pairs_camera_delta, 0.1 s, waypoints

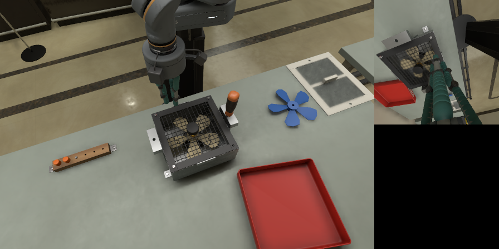R -48 -80 659, 4 51 86, -68 -62 40, 20. Base. Camera 687, -4 -50 -86

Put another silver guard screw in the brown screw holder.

position x=+77 y=-28 z=+12 rotation rx=+1.0 ry=+7.9 rz=+12.9 | base forward=+0 left=+0 turn_left=+0.0
